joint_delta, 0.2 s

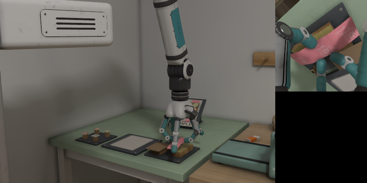R joints -13 70 89 0 21 -93, 578 125 54, 0 0 -100, -28 96 0, 32, tips 0 -24 133, 105 -34 136, 14 20 132, -14 19 133, -105 -34 136. Torso joints 863. Base. Camera -152 -584 404, 60 78 -17, 79 -61 -2

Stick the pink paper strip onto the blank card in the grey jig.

R486475517498509516484t500503498i503499497m498497499r502498499l497499497 B500500500
